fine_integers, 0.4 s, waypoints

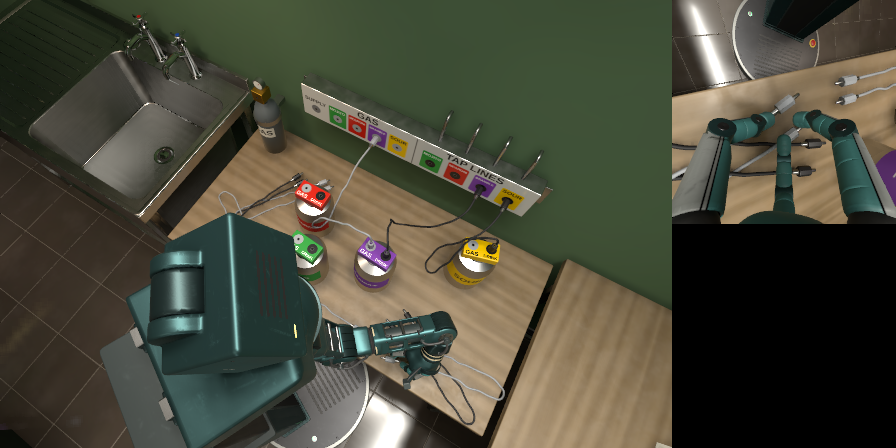R 306 -133 58, -29 28 -91, 27 94 20, 25, tips 0 -21 152, 18 11 152, -18 10 153. Base. Camera 105 -143 1293, 20 35 -91, 84 -54 -2
30596,-13326,5807,-3385,-27627,-3545,2548,0,-2127,15210,1822,1052,15243,-1803,1041,15262,0,0,0

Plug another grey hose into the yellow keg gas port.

29063,-12943,3087,-3399,-27612,-3553,2614,0,-2151,15218,1889,1017,15258,-1822,1036,15254,-19,0,-3
